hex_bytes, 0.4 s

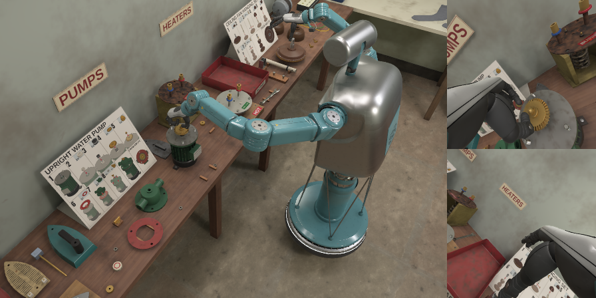R 290 1009 1706, -40 91 14, -85 -42 31, 96, tips 15 -12 123, 21 106 124, 4 106 125. L -191 1132 1152, 0 100 0, 95 0 -30, 11, tips 18 -29 107, 17 -65 108, 7 -44 69. Base. Camera 1347, 0 74 67, 100 0 0

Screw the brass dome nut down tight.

8008008008008008000008008008008008008008008008007F07F87FC8008027ECE2D800800800800800800800802819800800800
